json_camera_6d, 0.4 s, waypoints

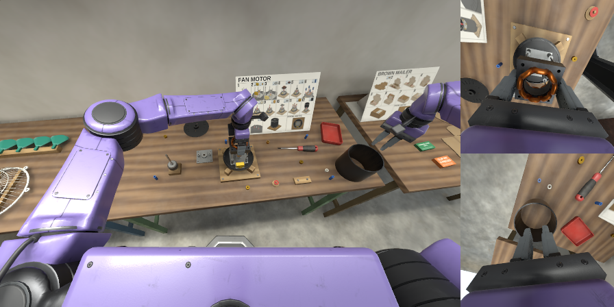R 568 -36 609, 1 54 84, -66 -63 41, 22. L 38 -39 676, 0 54 84, 12 83 -54, 76. Base. Head 0 57. Camera 715, 0 -54 -84
{"right": {"position": [0.568, -0.036, 0.609], "rotation": [-0.752, 0.556, -0.353, -0.659, -0.630, 0.411], "gripper": 0.022}, "left": {"position": [0.038, -0.039, 0.676], "rotation": [0.992, -0.103, 0.066, 0.123, 0.833, -0.539], "gripper": 0.076}, "base": [0.000, 0.000, 0.000], "head": [0.002, 1.001]}

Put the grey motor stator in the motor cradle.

{"right": {"position": [0.568, -0.036, 0.608], "rotation": [-0.752, 0.557, -0.352, -0.659, -0.630, 0.411], "gripper": 0.022}, "left": {"position": [0.037, -0.035, 0.680], "rotation": [0.992, -0.103, 0.067, 0.123, 0.834, -0.538], "gripper": 0.065}, "base": [0.000, 0.000, 0.000], "head": [0.002, 0.999]}
